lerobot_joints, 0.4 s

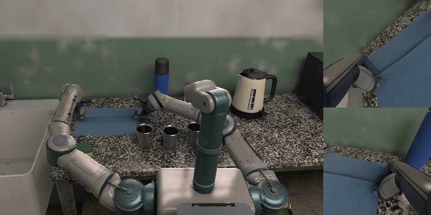R joints 107 -12 67 43 88 49 -118, 684 225 13, 2 53 -85, 100 -6 -1, 0, tips 17 37 121, 17 52 120, 7 32 76, -8 29 69, -16 30 60. L joints 113 60 70 60 -63 -69 23, 664 477 13, -1 0 -100, -100 -8 1, 0, tips 15 -39 120, 17 -54 121, 7 -33 77, -8 -29 70, -16 -30 60. Torso joints 623. Camera -552 155 804, 86 -4 -51, -3 -100 3
{"right_j1.pos": 106.7, "right_j2.pos": -11.8, "right_j3.pos": 66.8, "right_j4.pos": 42.9, "right_j5.pos": 87.9, "right_j6.pos": 48.5, "right_j7.pos": -118.3, "right_grip.pos": 0, "right_thumb_x.pos": 16.8, "right_thumb_y.pos": 36.5, "right_thumb_z.pos": 121.2, "right_index_x.pos": 17.4, "right_index_y.pos": 51.7, "right_index_z.pos": 119.9, "right_middle_x.pos": 6.6, "right_middle_y.pos": 32.3, "right_middle_z.pos": 75.7, "right_ring_x.pos": -8.3, "right_ring_y.pos": 28.7, "right_ring_z.pos": 69.1, "right_little_x.pos": -16.4, "right_little_y.pos": 30.5, "right_little_z.pos": 59.7, "left_j1.pos": 112.8, "left_j2.pos": 60.4, "left_j3.pos": 69.5, "left_j4.pos": 60.4, "left_j5.pos": -63.3, "left_j6.pos": -69.1, "left_j7.pos": 22.7, "left_grip.pos": 0, "left_thumb_x.pos": 15.3, "left_thumb_y.pos": -39.2, "left_thumb_z.pos": 120.1, "left_index_x.pos": 17.0, "left_index_y.pos": -54.0, "left_index_z.pos": 120.5, "left_middle_x.pos": 6.6, "left_middle_y.pos": -32.6, "left_middle_z.pos": 76.9, "left_ring_x.pos": -8.0, "left_ring_y.pos": -28.6, "left_ring_z.pos": 69.6, "left_little_x.pos": -16.3, "left_little_y.pos": -30.0, "left_little_z.pos": 60.1, "t1.pos": 622.6}

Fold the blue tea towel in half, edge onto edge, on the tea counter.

{"right_j1.pos": 106.6, "right_j2.pos": -12.2, "right_j3.pos": 66.9, "right_j4.pos": 42.2, "right_j5.pos": 88.1, "right_j6.pos": 48.9, "right_j7.pos": -118.9, "right_grip.pos": 0, "right_thumb_x.pos": 15.8, "right_thumb_y.pos": 43.4, "right_thumb_z.pos": 119.2, "right_index_x.pos": 18.4, "right_index_y.pos": 43.6, "right_index_z.pos": 116.8, "right_middle_x.pos": 6.6, "right_middle_y.pos": 33.3, "right_middle_z.pos": 76.7, "right_ring_x.pos": -8.3, "right_ring_y.pos": 29.9, "right_ring_z.pos": 67.7, "right_little_x.pos": -16.4, "right_little_y.pos": 31.5, "right_little_z.pos": 62.7, "left_j1.pos": 112.9, "left_j2.pos": 60.4, "left_j3.pos": 69.4, "left_j4.pos": 60.4, "left_j5.pos": -63.1, "left_j6.pos": -69.3, "left_j7.pos": 22.7, "left_grip.pos": 0, "left_thumb_x.pos": 15.3, "left_thumb_y.pos": -43.2, "left_thumb_z.pos": 119.1, "left_index_x.pos": 18.0, "left_index_y.pos": -46.0, "left_index_z.pos": 117.5, "left_middle_x.pos": 6.6, "left_middle_y.pos": -31.6, "left_middle_z.pos": 72.9, "left_ring_x.pos": -8.0, "left_ring_y.pos": -27.6, "left_ring_z.pos": 65.6, "left_little_x.pos": -16.3, "left_little_y.pos": -31.0, "left_little_z.pos": 58.1, "t1.pos": 622.3}
